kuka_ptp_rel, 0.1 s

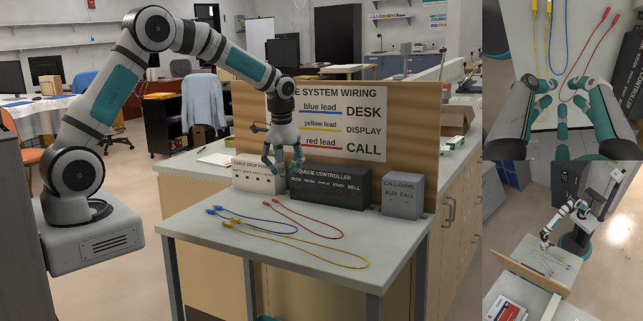R joints 0 31 90 5 55 29, 663 16 1058, 7 7 -100, 84 -54 2, 38, tips 0 -27 147, 26 -8 146, 16 22 146, -16 22 146, -26 -8 146. Torso joints 736. Base. Camera -148 -998 1467, 52 81 -28, 82 -56 -7

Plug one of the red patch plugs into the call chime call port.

PTP_REL {A1 0.23, A2 0.66, A3 -0.52, A4 2.37, A5 -0.11, A6 2.12}
GRIP(37.9)
